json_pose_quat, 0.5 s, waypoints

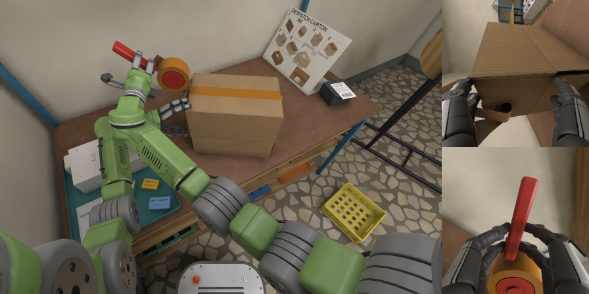R 695 248 364, 100 6 0, 3 -49 87, 16, tips 20 -13 146, 18 19 147, -18 9 144, -18 -23 147. L 629 133 181, 37 -91 -20, -7 19 -98, 126, tips 18 74 147, 18 -75 146, -18 -71 147, -18 74 147. Base. Head 0 55. Camera 104 2 747, 57 0 -82, 0 -100 0
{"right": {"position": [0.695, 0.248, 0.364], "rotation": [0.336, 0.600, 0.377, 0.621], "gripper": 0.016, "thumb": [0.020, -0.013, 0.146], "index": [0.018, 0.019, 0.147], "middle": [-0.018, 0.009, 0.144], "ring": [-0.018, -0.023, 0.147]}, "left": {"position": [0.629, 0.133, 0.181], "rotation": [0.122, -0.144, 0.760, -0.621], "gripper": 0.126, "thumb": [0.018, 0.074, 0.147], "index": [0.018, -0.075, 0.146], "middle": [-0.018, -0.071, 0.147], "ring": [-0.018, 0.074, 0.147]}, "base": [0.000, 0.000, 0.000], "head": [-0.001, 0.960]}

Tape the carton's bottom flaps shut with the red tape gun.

{"right": {"position": [0.717, 0.245, 0.360], "rotation": [0.356, 0.640, 0.305, 0.609], "gripper": 0.001, "thumb": [0.018, 0.009, 0.135], "index": [0.018, -0.017, 0.129], "middle": [-0.018, -0.015, 0.130], "ring": [-0.018, 0.015, 0.129]}, "left": {"position": [0.627, 0.135, 0.178], "rotation": [0.118, -0.148, 0.763, -0.619], "gripper": 0.104, "index": [0.018, -0.047, 0.152], "middle": [-0.018, -0.067, 0.150]}}
